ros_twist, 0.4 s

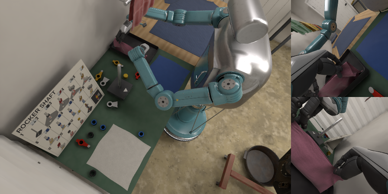R 670 -103 108, 32 35 -88, 25 86 44, 0, tips 16 37 124, 21 51 126, 3 45 125. L 507 -37 102, 15 -24 -96, 28 94 -19, 0, tips 16 -58 120, 21 -70 125, 5 -39 121. Base. Camera 435 697 1012, -1 -44 -90, -97 -20 11

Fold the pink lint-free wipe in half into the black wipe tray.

right_twist: {linear: {x: -0.022, y: -0.074, z: -0.023}, angular: {x: -0.16, y: 0.05, z: 0.00}}
right_gripper: {position: 0.000}
right_thumb: {thumb_x: 0.000, thumb_y: 0.000, thumb_z: 0.000}
right_index: {index_x: 0.000, index_y: 0.000, index_z: 0.000}
right_middle: {middle_x: 0.000, middle_y: 0.000, middle_z: 0.000}
left_twist: {linear: {x: -0.022, y: -0.073, z: -0.026}, angular: {x: -0.08, y: 0.03, z: -0.01}}
left_gripper: {position: 0.000}
left_thumb: {thumb_x: 0.000, thumb_y: 0.000, thumb_z: 0.000}
left_index: {index_x: 0.000, index_y: 0.000, index_z: 0.000}
left_middle: {middle_x: 0.000, middle_y: 0.000, middle_z: 0.000}
cmd_vel: {linear: {x: 0.000, y: 0.000}, angular: {z: 0.000}}
